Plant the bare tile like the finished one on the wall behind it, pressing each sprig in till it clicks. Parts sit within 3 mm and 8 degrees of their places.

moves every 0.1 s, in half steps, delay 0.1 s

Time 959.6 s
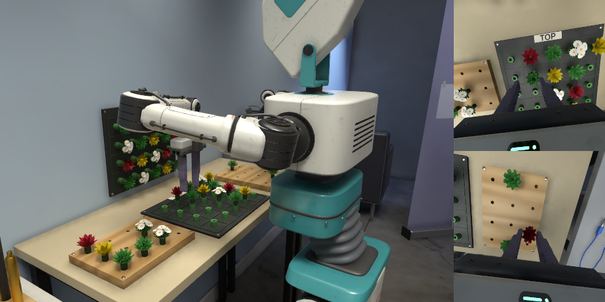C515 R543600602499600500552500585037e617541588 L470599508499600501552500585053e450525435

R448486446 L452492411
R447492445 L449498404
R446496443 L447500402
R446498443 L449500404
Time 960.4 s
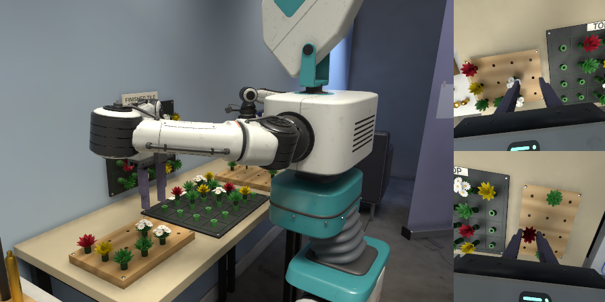C515 R520596577500600500552500585037e594541590 L447597466500600501552499585053e451528393

R447500445 L449500404e536514424
R447500445 L446500403
R447502442 L446500403
R447502442e434494482 L450502405
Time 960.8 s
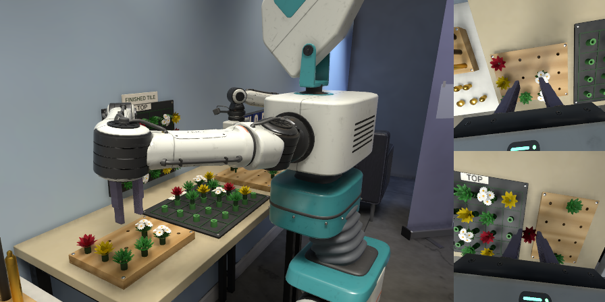C515 R508595565500600500552500585037e580541588 L435597445500600501552499585053e459532375

R447504445 L455504416
R450506450 L463508433
R469514468 L479512461
R490516490 L493514488
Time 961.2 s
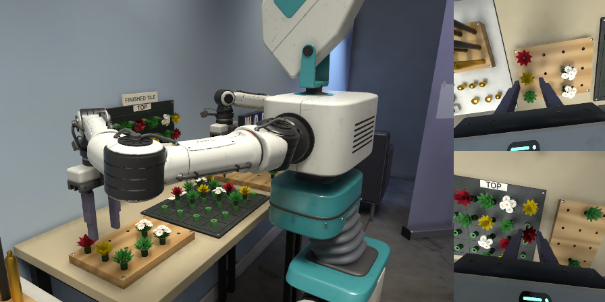C515 R498596555500600500552500585037e566541584 L427598429500600501552499585053e467536365

R501510502 L500510500
hold
R500500500
hold
R500504500 L501502502500500500497
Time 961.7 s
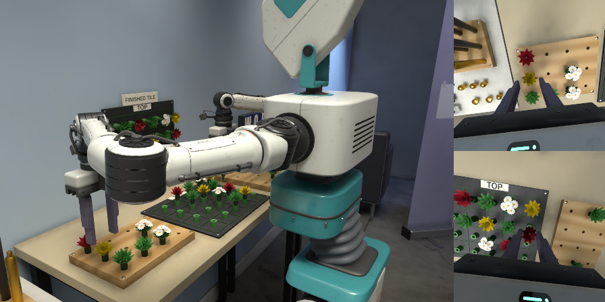C515 R497599553500600500552500585037e565542583 L426600427500600500552500585053e467537364

R500518500 L501520502
R501532502 L500540500
R500536500 L500546500
R500534500 L500538500500500500497
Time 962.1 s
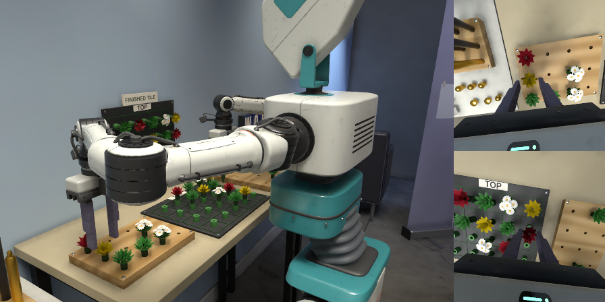C515 R497602553500600500552500585037e566544583 L426604428500600500552500585050e467537364

R500534500 L500524500
R500532500 L500514500500500500497
R500520500
R500510500 L500506500500500500497
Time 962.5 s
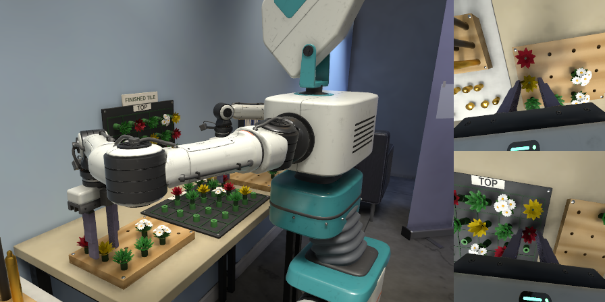C515 R497609553500600500552500585038e566547583 L426609428500600500552500585046e467538364

R500504500
R500498500499500498497 L498504501499500498497
hold
R500496500 L500504500500500500497
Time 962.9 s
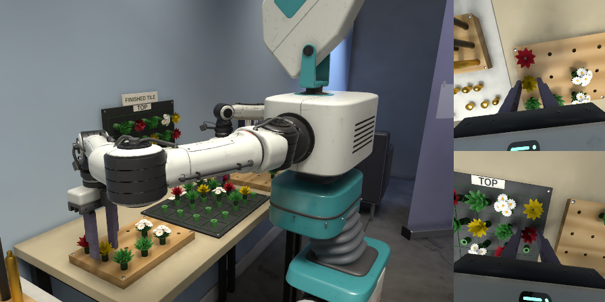C515 R497609553500600500552500585042e566547583 L426610428500600500552500585042e467538365

R500496500500500500507
L500502500500500500497
R498496501500500500507
L500502500500500500497
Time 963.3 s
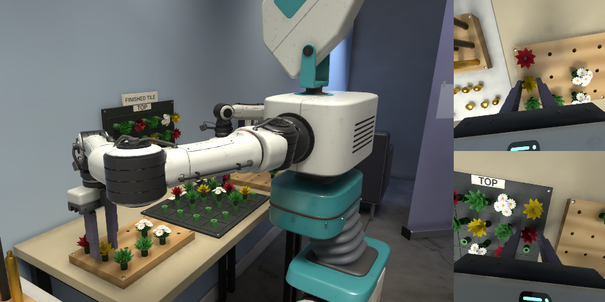C515 R497609553500600500552500585045e566547583 L426610428500600500552500585040e467538365

hold
R498496501500500500507 L500502500500500500497
hold
R498496501500500500510 L500502500502500499497
R498496501501500502507
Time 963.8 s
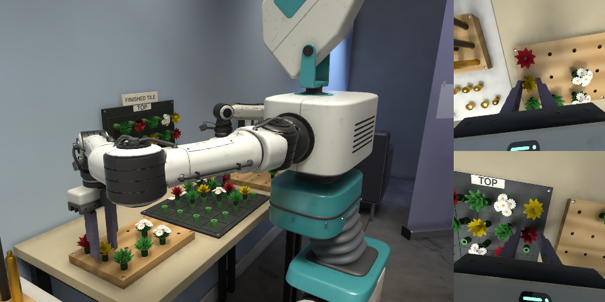C515 R497609553500600500552500585054e566547583 L426610428500600500552500585038e467538365

R502498499500500500500 L500498500500500500500
R503482500 L500482500500500500497
R507464502 L498462501
R519460509e520474510 L500448500
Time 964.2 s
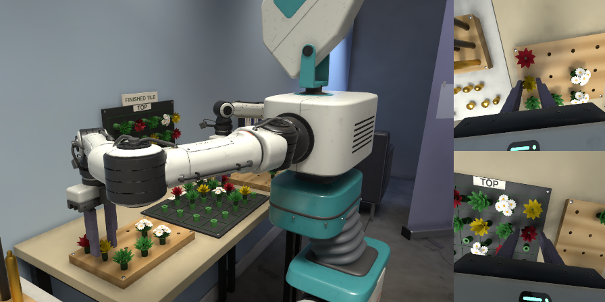C515 R497606554500600500552500585052e566546583 L426607428500600500552500585037e467538364

R532464516 L504442505
R541472522 L523446528
R544480522 L543456555
R545486524 L555470571
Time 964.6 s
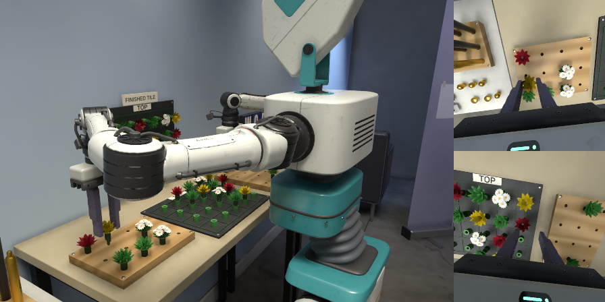C515 R504598557499600500552501585052e572542586 L430596432500600500552500585037e466536365

R548492524 L561486579e471476541
R548496524 L564496580e469476548
R548498524 L562498581500500500500
R548498524 L565500581
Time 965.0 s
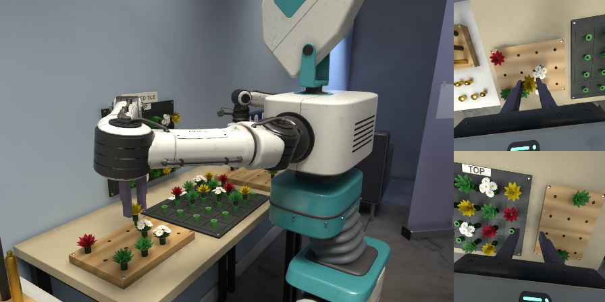C515 R515597562499600500552501585052e583542589 L443592449500600500552500585037e460531374

R549500526 L564500582
R549500526 L564500582
R549500523 L565502581e474478579
R549500523 L564500580e480474587
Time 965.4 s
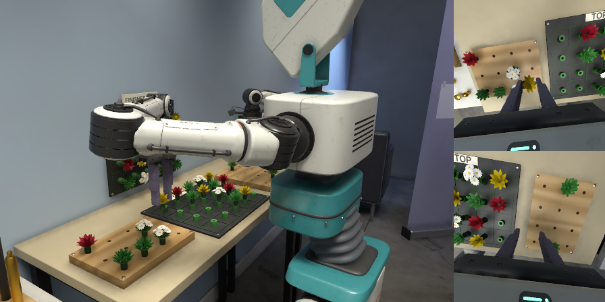C515 R525596568499600500552501585052e595542590 L457593467500600499552501585037e452528390

R548500524 L562498581
R548500524 L564500582
R548502524 L564502580
R548502524 L562502581
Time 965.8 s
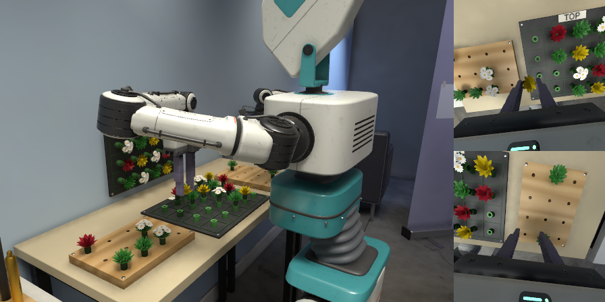C515 R536597573499600500552501585052e607541590 L471593484500600499552501585037e449523410

R548502524 L561506579e509490596
R548504524 L554516570e513494585
R545506524 L542524553
R528512514 L524526529
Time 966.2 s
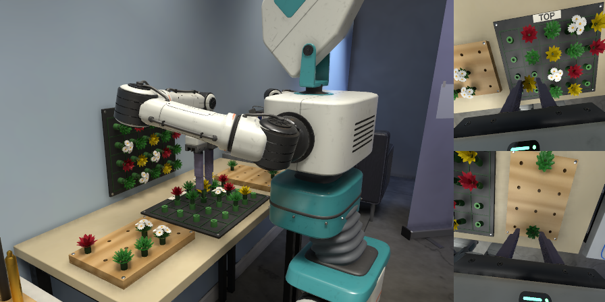C515 R545597578499600500552501585052e619541587 L482594499500600499552501585037e450521432

R508514504 L507520510
R500510500 L500510500
hold
L500500500
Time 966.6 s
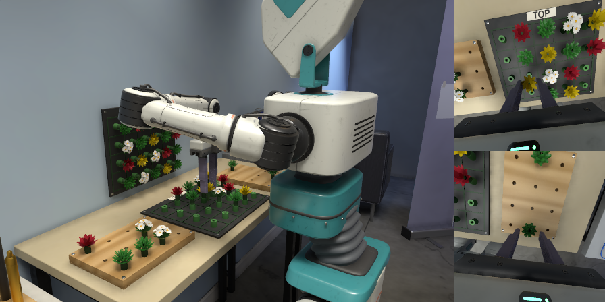C515 R549600580500600500552500585052e624541586 L485599503500600500552500585039e451523436

hold
R499504498500500500497 L497504500500500500497
R499522498 L499518498
R500540500 L500532500
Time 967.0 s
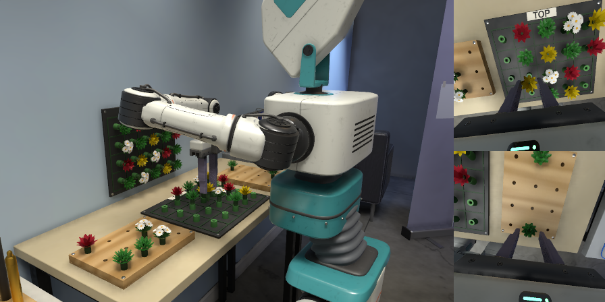C515 R549600580500600500552500585052e624541586 L485599503500600500552500585043e451523436

R501544502 L500536500500500500507
R500538500500500500497 L500534500
R500524500 L502534499500500500507
R500514500500500500497 L500532500
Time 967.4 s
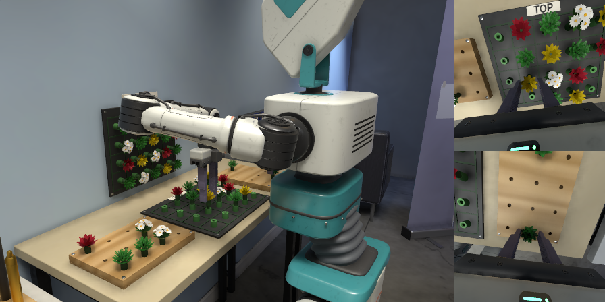C515 R549609580500600500552500585047e624543586 L485607503500600500552500585045e450527437

L500520500
R500506500500500500497 L500510500
L500504500
R500504500500500500497 L500498500
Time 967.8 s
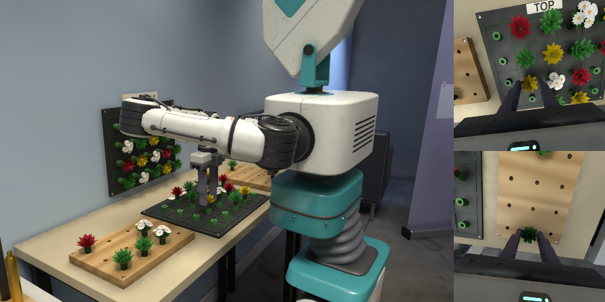C515 R549610579500600500552500585044e624543586 L485609503500600500552500585045e450529437

L500496500
R501502502500500500497
hold
R501502502500500500497
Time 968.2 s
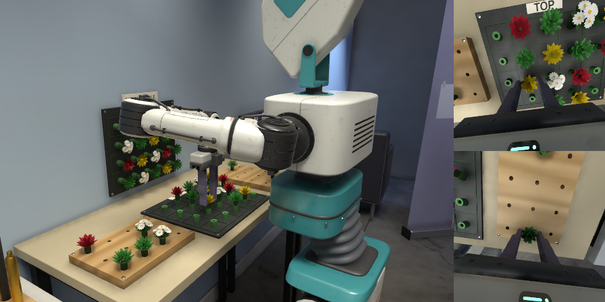C515 R549610580500600500552500585041e624543586 L485609503500600500552500585045e450529437

L500496500500500500510
R500502500500500500497 L500496500500500500507
hold
R500502500500500500497
hold
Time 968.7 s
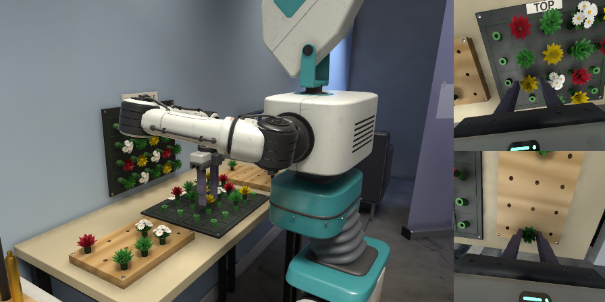C515 R549610580500600500552500585039e624543586 L485609503500600500552500585055e450529437

R500502500500500500497
R500500500 L500498500
R500482500 L500482500
R500462500500500500497 L498462497e502474493
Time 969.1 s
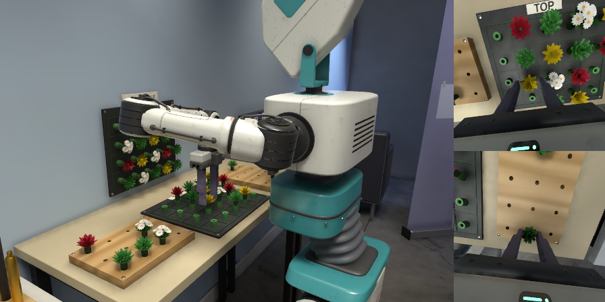C515 R549609579500600500552500585038e624543586 L485608503500600500552500585052e450529437

R500446500 L495452486
R496444495 L487454472
R476458478e467486512 L475468449
R455474459 L465482429
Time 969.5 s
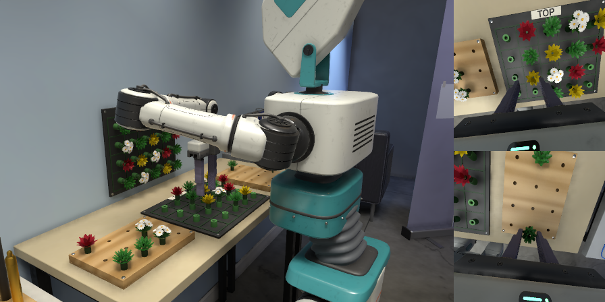C515 R548598579499600500552500585037e623541586 L483598498500600500552500585052e450523433

R444484447 L459492421
R442492446 L459498418
R442498446 L459500418
R441500447 L459500418e511508400
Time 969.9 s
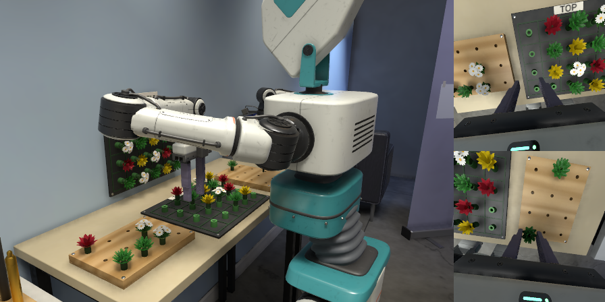C515 R536596568500600500552500585037e609541590 L475597481500600501552499585052e448524413

R441500447 L459500418e519506404
R441500447 L459500418
R442500446 L459502418
R442502446 L459502418
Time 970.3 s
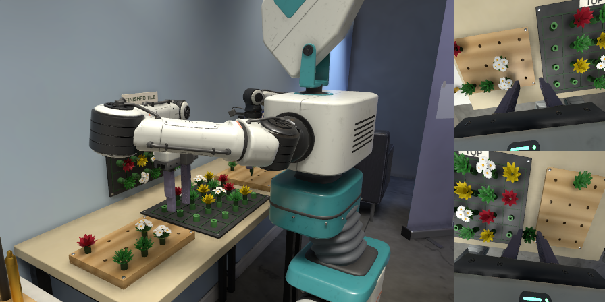C515 R523596556500600500552500585037e591541590 L465597463500600501552499585052e452527391

R444504447 L461504424
R448508454 L467506435
R469512471 L481512461
R490516490e490502497 L493516488
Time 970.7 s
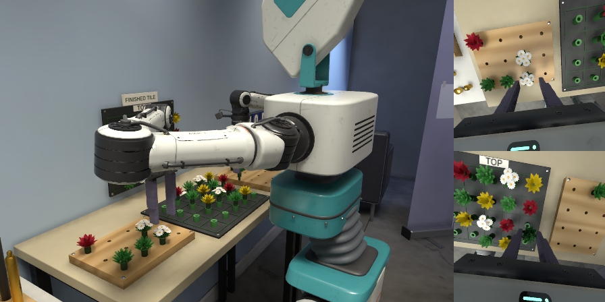C515 R512597545500600500552500585037e574542587 L458598448500600501552499585052e460532373

Re503500500
L500504500
R500500500
R500502500
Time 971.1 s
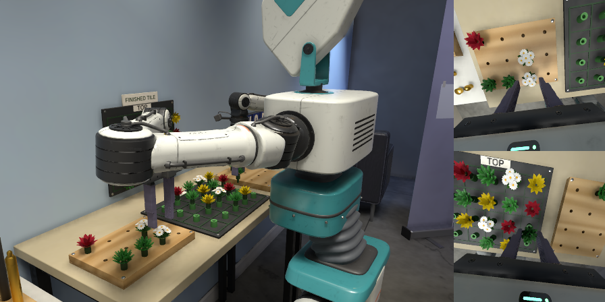C515 R511598545500600500552500585040e573542586 L458600447500600500553500585052e461533372

R500504500500500500497 L500502503500500500497
R500518500 L501520502
R500532500 L500538500
R500536500500500500507 L500544500500500500497
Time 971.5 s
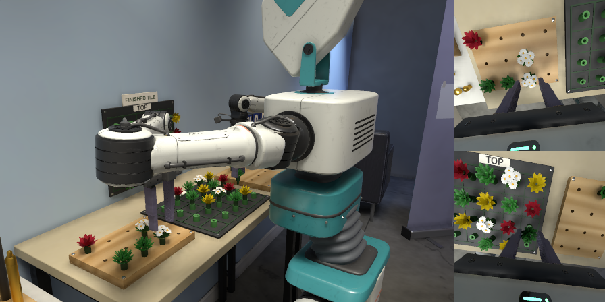C515 R511601545500600500552500585043e573543586 L458603447500600500552500585049e461533372

R500534500 L500538500
R500534500500500500507 L500526500501500502497
R500532500 L500514500
R498520501 L502510499500500500497
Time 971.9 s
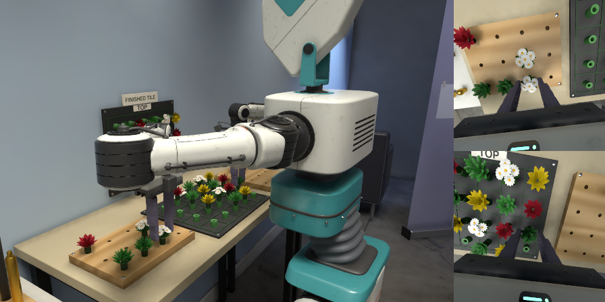C515 R511609545500600500552500585045e574547586 L458609447499600500552500585045e461535372

R500510500
R500504500 L500506500499500498497
R498498501 L500504500
L500504500499500498497
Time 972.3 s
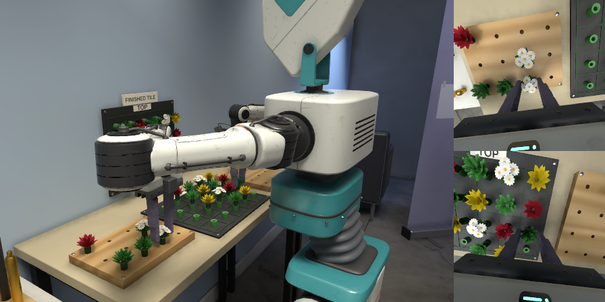C515 R511609545500600500552500585045e574548586 L458610447500600500552500585042e461535372

R498496501
L500502500500500500497
hold
R498496501500500500510 L500502500500500500497
R498496501500500500507
L500502500500500500497
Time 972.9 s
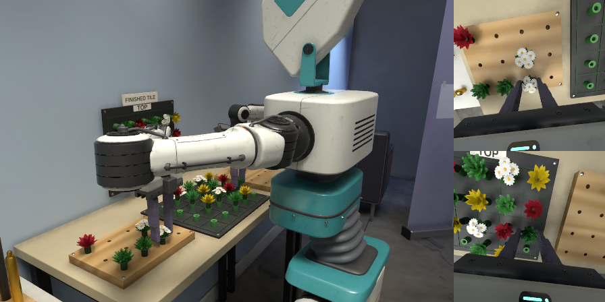C515 R511609545500600500552500585045e574548586 L458610447500600500552500585039e461535373

hold
R500498500 L500498500500500500497
R501482502 L500482500
R500464507 L500462500
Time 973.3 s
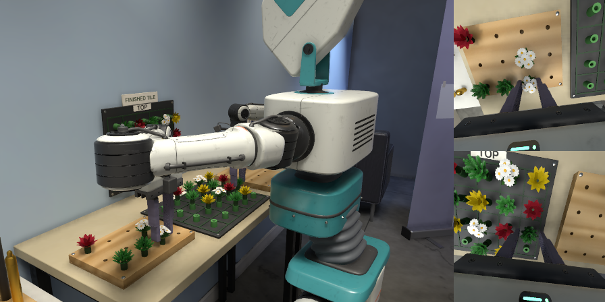C515 R511608545500600500552500585052e574547586 L458610447500600500552501585038e461535373

R498458521 L500448500500500500497
R497462540 L505444504
R495470561e524476509 L527456530
R494476576 L551472559e465472561
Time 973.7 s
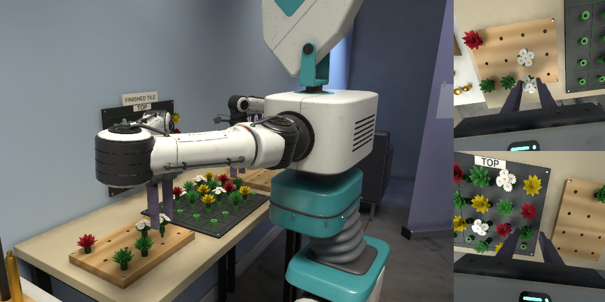C515 R511600549500600500552500585052e575544587 L458600447500600500552500585037e461533373

R496486585 L564486572500500500500e461462581
R494494586 L566494576e463466587
R494498586 L568498574e468474598
R493500588 L566500576e473476602
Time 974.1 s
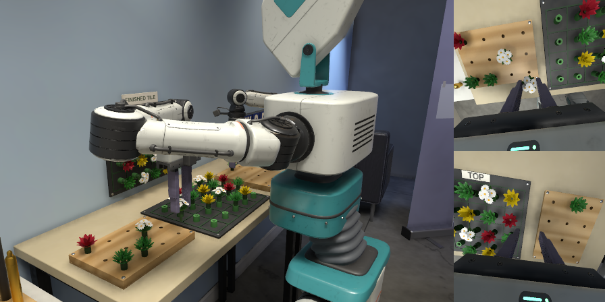C515 R510597565500600499552501585052e581541589 L469596460499600500552501585037e453527389

R493500588 L566500576e483478608
R494500586 L568500574e491482609
R494500586 L566500576e499484610
R494502586 L565502574e508488608
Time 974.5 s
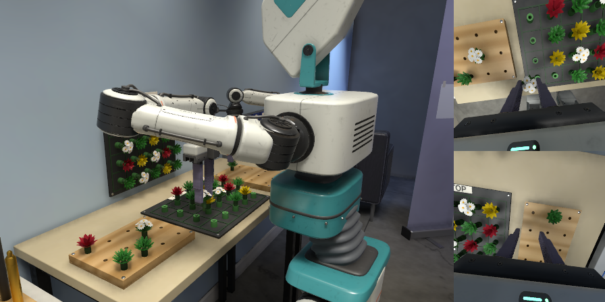C515 R508597586500600499552501585052e582540589 L485596478499600499552501585037e449522413

R494506582 L560504568e513492595
R494508572 L550508555e516498578
R495512544 L529512533
R498514514 L508514511
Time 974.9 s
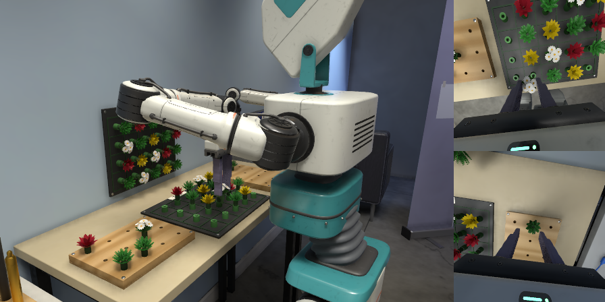C515 R507598604500600499552501585052e580540588 L498596493499600499552501585037e452519435

R499510498 L500510500
L499504498
hold
hold
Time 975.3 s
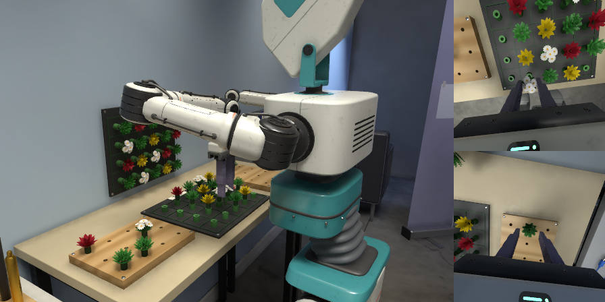C515 R507600605500600500552500585052e579540588 L499599494500600500552500585037e452521437

R500522500500500500497 L500518500
R500542500 L500534500
R500548500 L500538500
R500538500 L500534500
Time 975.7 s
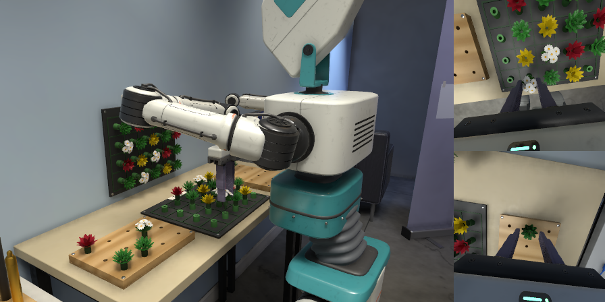C515 R507605605500600499552500585049e580542588 L499603494500600500552500585037e451523438

R500524500501500502497 L502532499
R500512500 L500530500
R500508500500500500497 L500520500
hold
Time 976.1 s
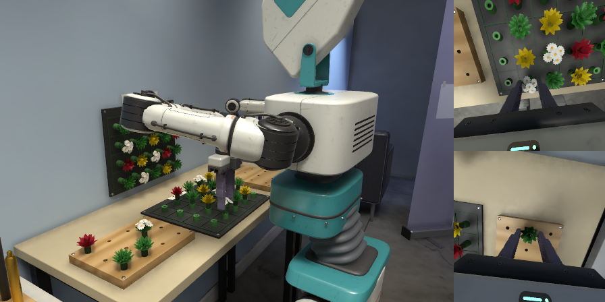C515 R507610605499600500552500585047e580545588 L499609494500600500552500585038e451526439

R500504500499500498497 L500504500
L500498500499500498497
R500504500500500500497 L500496500
hold
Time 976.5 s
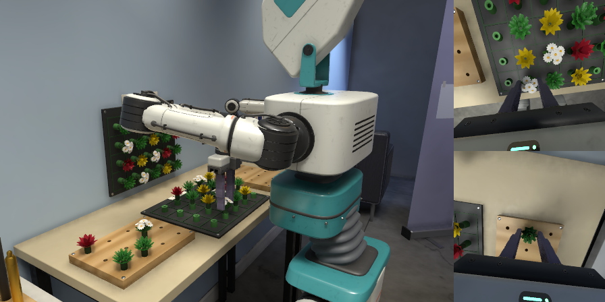C515 R507610605500600500552500585043e580545588 L499609494500600500552500585042e451527439

R500504500500500500497 L500496500500500500507
hold
R500504500500500500497 L500496500500500500507
hold
R500504500500500500497
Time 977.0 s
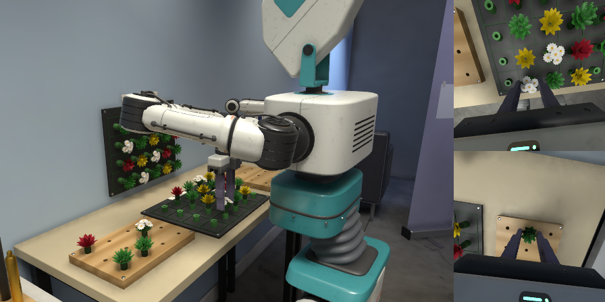C515 R507610605500600500552500585039e580545588 L499609494500600500552500585045e451527438

hold
R500504500500500500497 L500496500500500500507
L500496500500500500510
R500504500500500500497 L500496500500500500507
R500500500 L500496500
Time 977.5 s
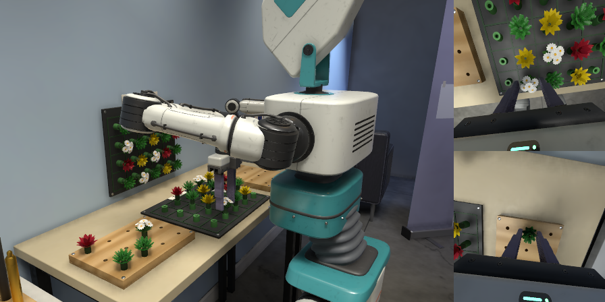C515 R507610605499600500552500585038e580545588 L499608494500600500552500585055e451526438

R500482500 L500480500
R500462500500500500497 L498462497
R502446499 L490454487e501470477
R501444492 L479456475
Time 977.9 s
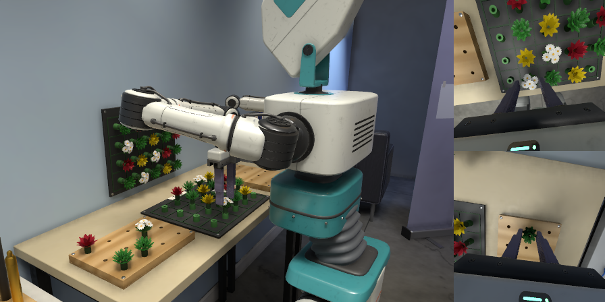C515 R507604605500600500552500585037e580544588 L499603493500600500552500585052e451524437

R510456460 L462468456
R521472427 L447482435
R523484411 L438490424
R524492405e524494505 L436498420
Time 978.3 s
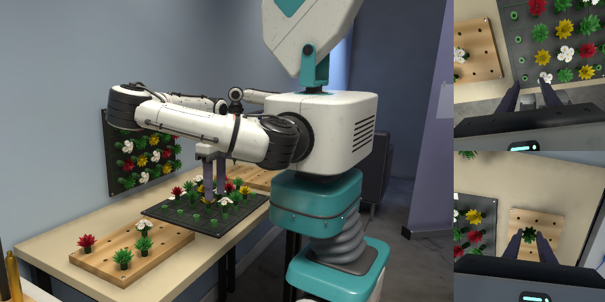C515 R510596595499600501552500585037e583541589 L490597482500600500552500585052e449521422

R524500405 L434502422e509516384
R525500407 L434500422e518516387
R526502404 L433500420e527520393
R526502404 L433500420
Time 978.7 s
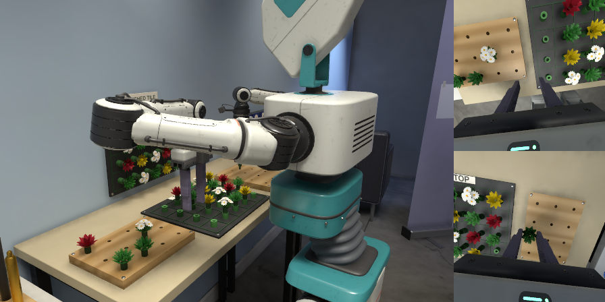C515 R515595574499600501552500585037e588540590 L475596465501600501552499585052e451525396

R524500405 L434500422
R525500407 L434500422
R525500407 L433502420
R525502407 L434502422
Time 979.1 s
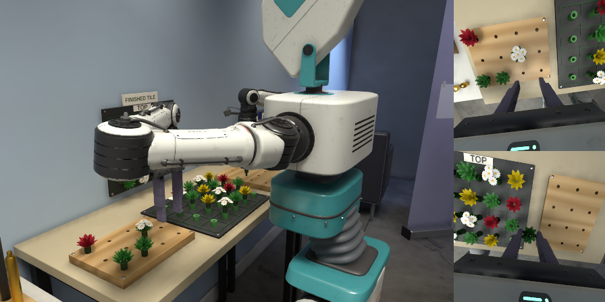C515 R521596554499600501552500585037e586540590 L461596448501600501552499585052e460531374

R523504413 L442504428
R518508427 L452506441
R511514457 L471512467
R505516486 L490516490
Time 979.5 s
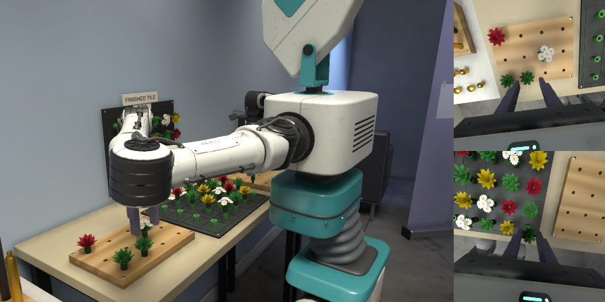C515 R525597537499600501552500585037e579541588 L449598433500600501552499585052e470537362

R500510500
hold
R500500500
hold
R500504500 L500504500500500500497
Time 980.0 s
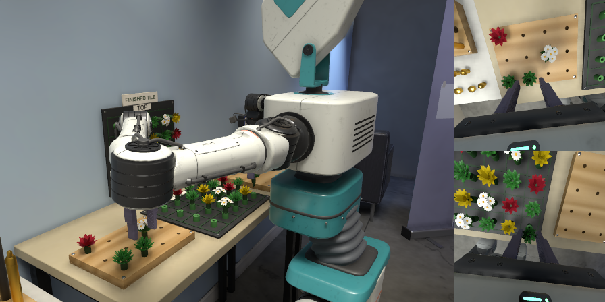C515 R525599536500600500552500585037e578542588 L449599433500600500552500585052e470537361

R500518500 L500522500
R500532500 L500540500
R500536500 L500546500
R500534500 L501540502500500500497
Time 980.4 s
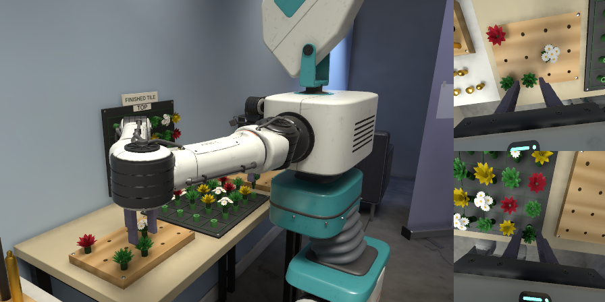C515 R525602536500600500552500585037e579544588 L449604433500600500552500585051e470538361

R501534502 L501524502500500500497
R500532500 L500512500501500502497
R500518500 L499506498501500502497
hold
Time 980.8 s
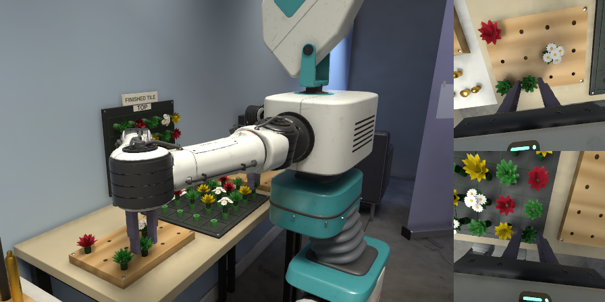C515 R525609536500600500552500585038e580548588 L449610433500600500552500585046e470538361

R498504501 L500504500499500498497
R498498501499500498497
L498502501500500500497
R498496501
